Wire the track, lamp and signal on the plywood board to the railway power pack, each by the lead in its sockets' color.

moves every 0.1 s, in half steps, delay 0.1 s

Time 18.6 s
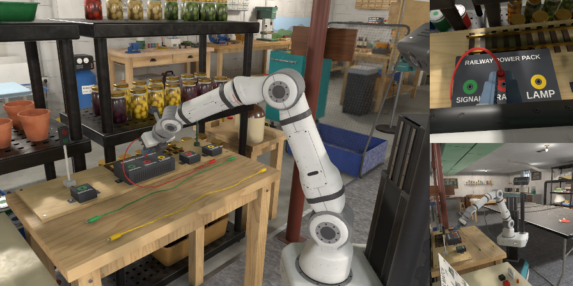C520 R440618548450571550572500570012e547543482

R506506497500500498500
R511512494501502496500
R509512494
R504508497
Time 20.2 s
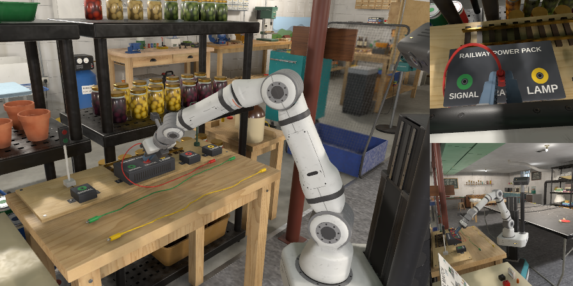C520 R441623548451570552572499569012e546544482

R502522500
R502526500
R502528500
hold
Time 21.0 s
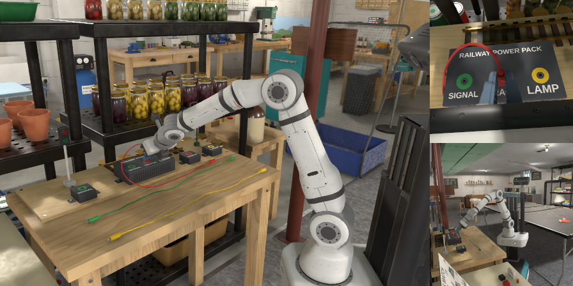C520 R441623548450570552572500570012e546544482

R502498498
hold
hold
R502498498500500498511
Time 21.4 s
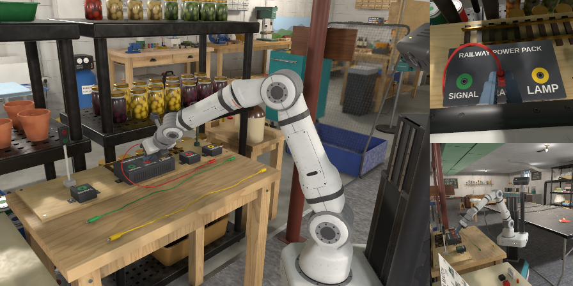C520 R441623548451571551572499569012e546544482

hold
hold
hold
R504496497
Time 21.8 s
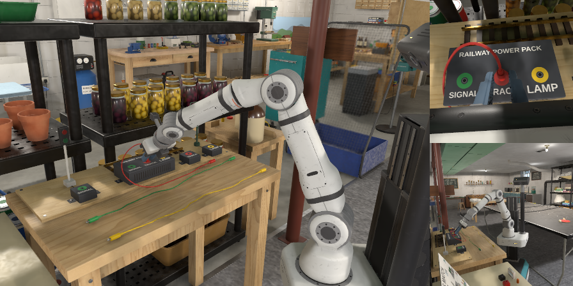C520 R441623547452571551572499569023e546544482

R512482488
R525466476
R530458473499492492500
R532462475499482482500
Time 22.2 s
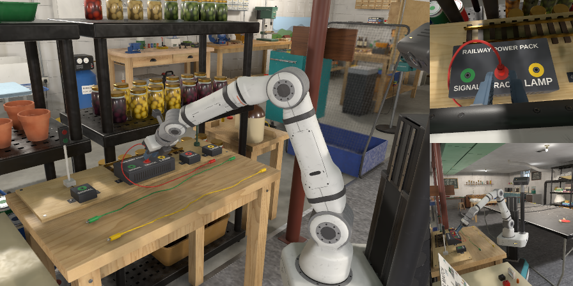C520 R445619544452571551572498570023e549542480

R533468479498474476500
R537474478500472474500
R542480481500472472500
R544484483500472472500
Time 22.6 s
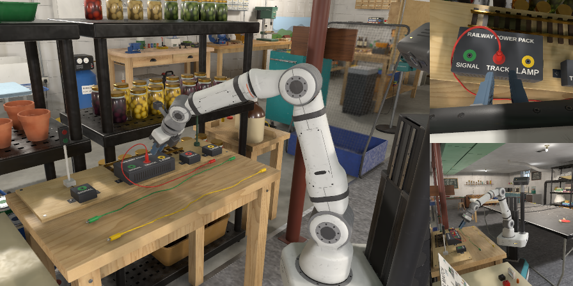C520 R452612539457579543557488581023e557539477

R546488487498472472500
R549492488498472472500
R550498494500472472500
R550502496500472474500
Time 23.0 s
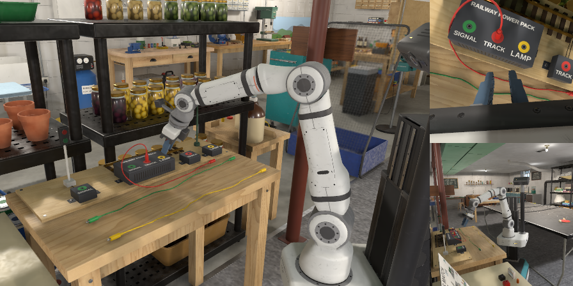C520 R463610536467588533533478592023e562537476

R549506502500472474500
R548510507498474472500
R547512513500474472500
R543516517500472472500
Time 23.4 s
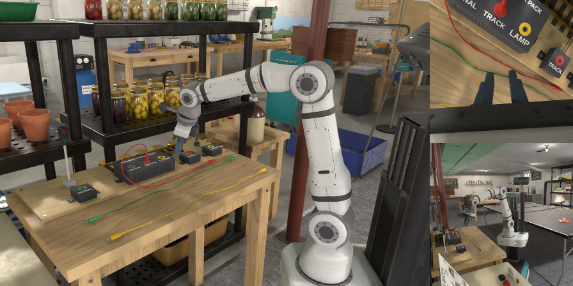C520 R473612538479594527510474596023e563537476

R540520524500472472500
R535522527498472472500
R531524531500474474500
R529524532500474474500
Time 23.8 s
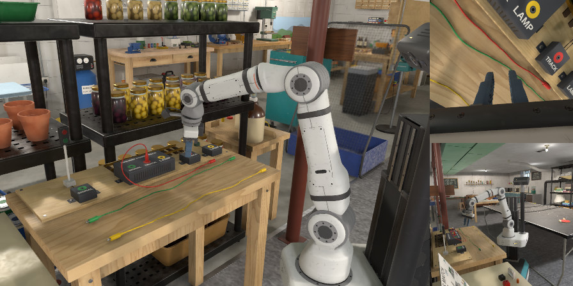C520 R480616542491597524489475596023e561538479

R524526535500472474500
R520528535500472472500
R516528538500472472500
R514530536500474474500
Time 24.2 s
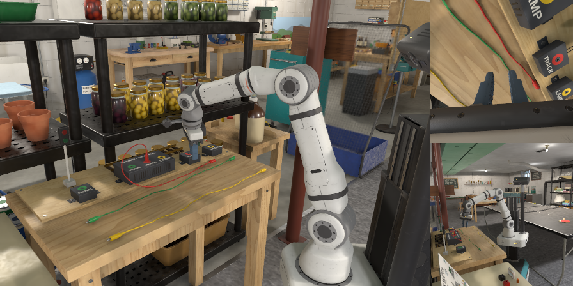C520 R485622550508597524463481591023e554541486

R512530539500474474500
R510530539500474474500
R506528538500474474500
R505526534500476476500
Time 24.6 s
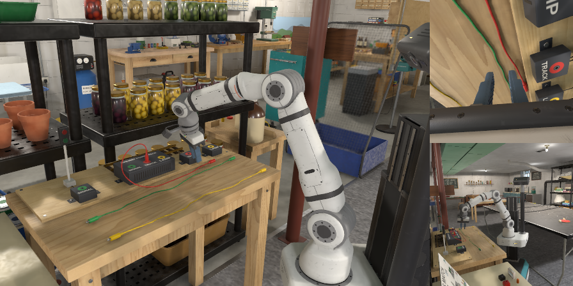C520 R487628558521594526444490582023e546546492

R504522528501478480500
R502520524499482484500
R501514518500486488500
R500510514501492492500
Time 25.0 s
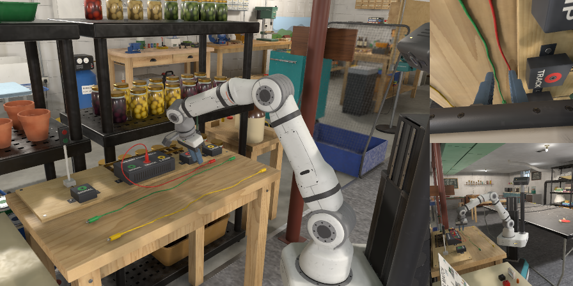C520 R488632563529591528433498574023e542549495

R501504506501496496500
R502502502500498498500
hold
hold
R510508511
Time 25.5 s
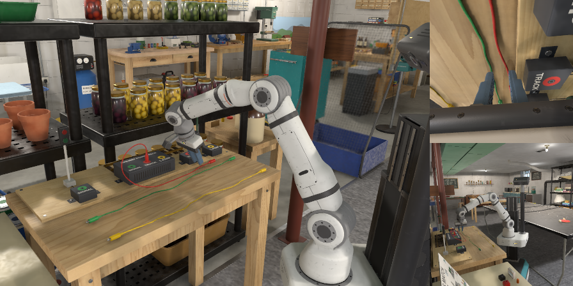C520 R488633564531590530431500572023e541550496

R519516519
R519526517
R509530509
R504528501
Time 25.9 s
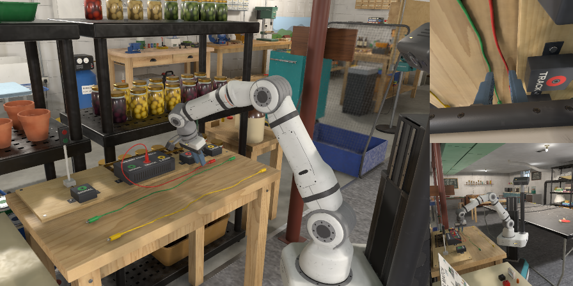C520 R491637567531590529431500572023e541551498

R502520502
R511508502503500495500
R519502505509500491500
R528498508516500485500
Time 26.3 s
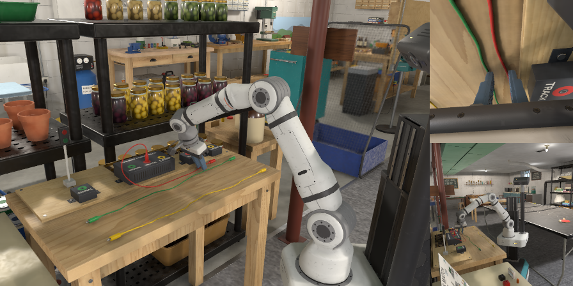C520 R492640568533589531431500572022e540551498

R532498511519500481500
R534498513519500481500
R532500513517500481500
R528498512516500483500
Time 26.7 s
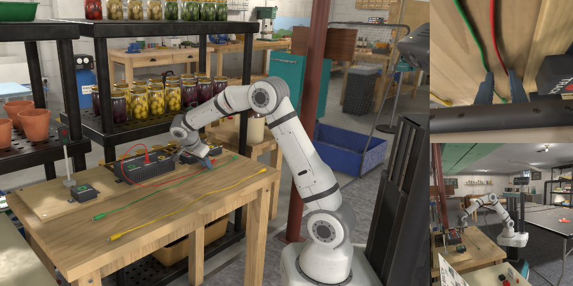C520 R498640570542581540431500572022e540551497

R522500511512500486500
R515500508511500490500
R511500506507500493500
R507500503503500495500
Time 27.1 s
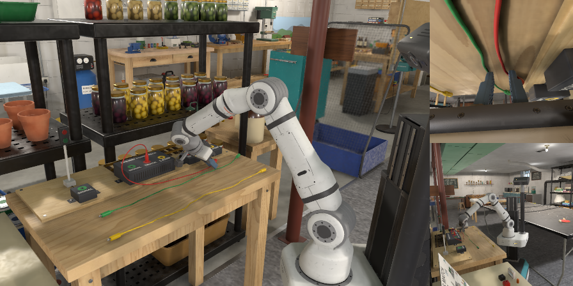C520 R503640572550572548431499572022e538552497

hold
hold
hold
hold
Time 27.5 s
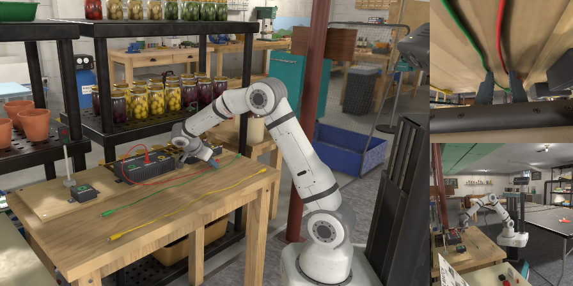C520 R503640572551571549431500572022e538552497

R501500508500490500500
R503500518500480500500
R504500526500470500500
R505502530500466502500
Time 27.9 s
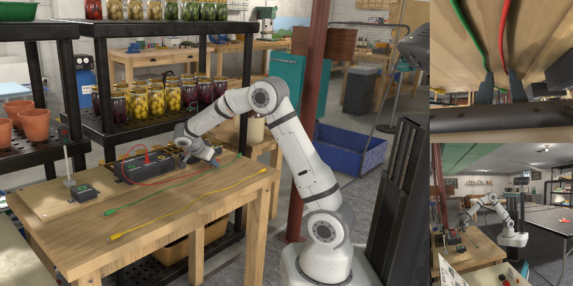C520 R504640575547571553425500566023e540551497

R505502532500466502500
R509502531500470500500
R509502529500482500500
R510502525
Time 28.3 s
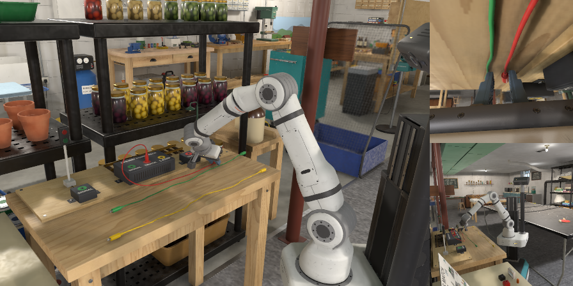C520 R505640581534571562412500547023e545548496

R509502521
R506502513
R503502508
hold
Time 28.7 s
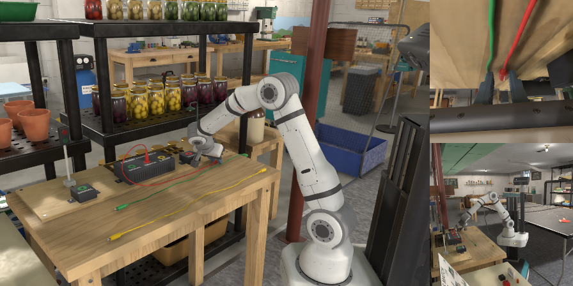C520 R506640584533571563411500546023e546548497

hold
hold
R502502502500500500477
hold
hold
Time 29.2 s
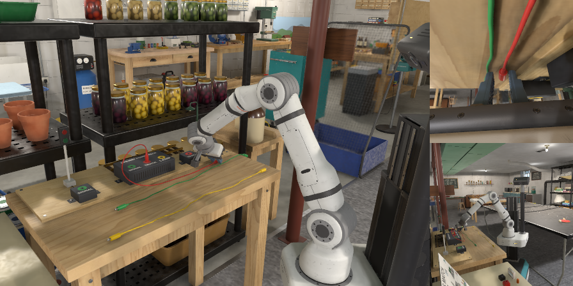C520 R507640584533571563411500546023e546548497

hold
hold
hold
R498494500501502504500
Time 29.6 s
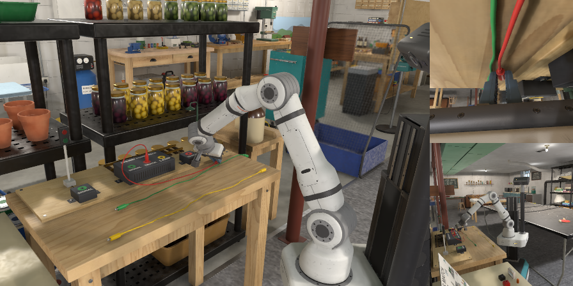C520 R507640584533571563411500546012e546548497

R498480500499506508500
R498470500498512514500
R498468500498518523500
R496472501496524527500
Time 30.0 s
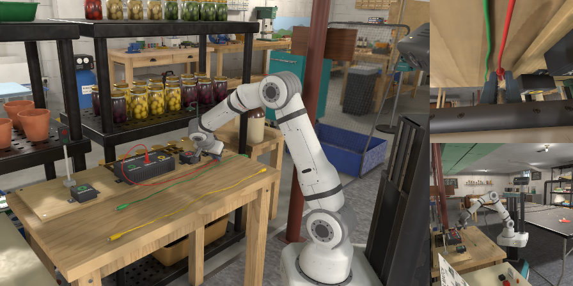C520 R507637584531573561413496550012e548547496

R494472499496526529500
R492472499495526531500
R491470497495526531500
R489472498495524531500
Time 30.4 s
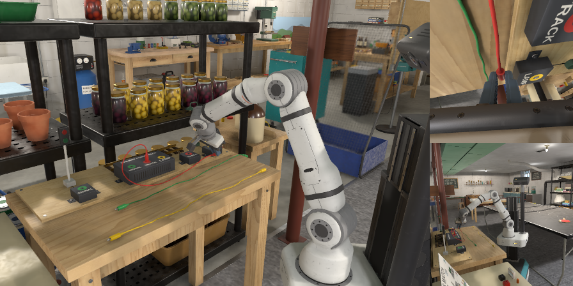C520 R505631584525580554426481564012e552545495

R487474496496524529500
R489476494497526531500
R487476494497526531500
R485478494495524531500
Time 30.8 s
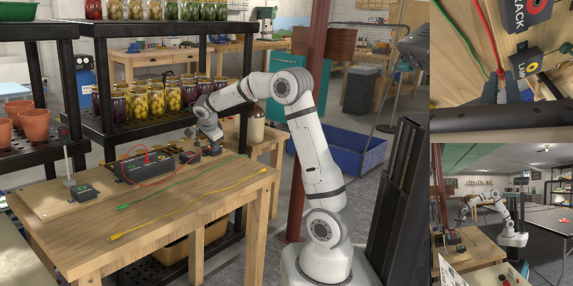C520 R503625583515587547447467578012e556543494

R483480493495524531500
R482482491495526531500
R482482491496526529500
R480484491496526529500
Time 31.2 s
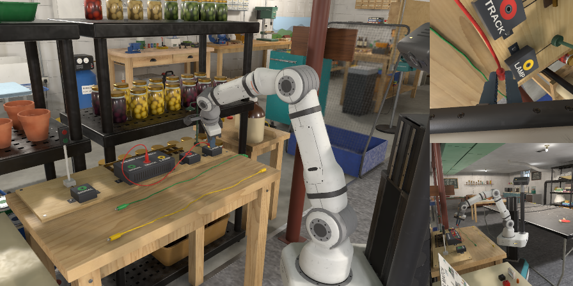C520 R500621582504590543467461586012e558542492

R480486491495524531500
R480488491495524531500
R480488491495524531500
R478490491497526531500
